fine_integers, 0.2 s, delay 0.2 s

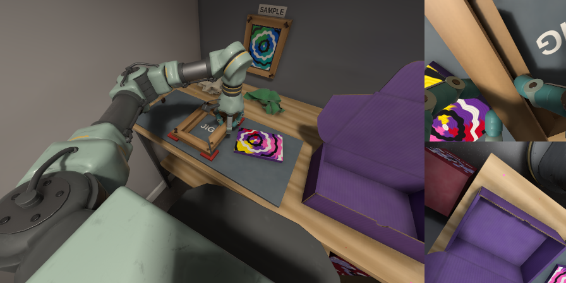R 319 -404 292, 0 0 -100, 0 100 0, 142, tips 0 -82 147, 71 41 147, -71 41 147. L 491 183 76, 1 0 -100, 10 100 0, 34, tips 0 29 147, 20 -13 146, -19 -13 145. Base. Head 29 50. Camera 92 35 491, 56 31 -77, 48 -88 0
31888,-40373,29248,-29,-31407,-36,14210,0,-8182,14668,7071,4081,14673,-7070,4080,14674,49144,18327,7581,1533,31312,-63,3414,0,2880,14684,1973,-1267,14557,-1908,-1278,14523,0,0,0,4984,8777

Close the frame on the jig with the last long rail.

31852,-40289,29289,-28,-31413,-33,14210,0,-8180,14669,7068,4079,14675,-7068,4079,14675,49114,18306,7043,1487,31293,-91,1907,0,1946,14458,1803,-730,14433,-1737,-730,14376,-19,-7,-1,4972,8770
